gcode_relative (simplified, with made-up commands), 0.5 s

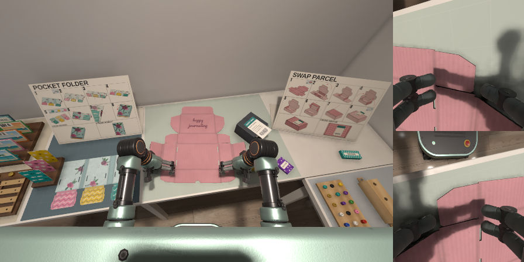R 384 -152 823, 0 31 -95, 1 95 31, 57, tips 0 -37 135, 12 36 137, -12 36 137. L 386 148 822, -1 -31 -95, 1 95 -31, 57, tips 0 37 135, 12 -37 137, -12 -36 136. Base. Head 0 56. Camera 123 0 1545, 56 0 -83, 0 -100 0

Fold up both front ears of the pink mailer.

T1 G91 G1 X2.1 Y8.6 Z-6.9 A0.0 B-0.3 C0.5 S56.7
T2 G91 G1 X-1.2 Y-16.1 Z-6.6 A0.2 B0.1 C0.9 S57.0
